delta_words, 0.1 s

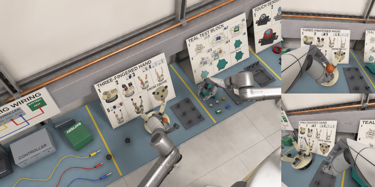R 255 1210 714, -52 77 -37, -58 0 81, 10, tips 15 32 134, 16 69 136, 7 47 80, -11 43 71. L 55 1192 567, 43 80 42, 69 1 -73, 15, tips 15 -28 134, 16 -72 136, 7 -47 76, -11 -44 68. Camera 1407, -4 85 52, 100 5 0

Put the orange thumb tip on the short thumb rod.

R right 0 close 1t500500500i500500500m500500500r500500499 L right 0 tipaway 0 open 1t500501500i500499500m500500500r500500500
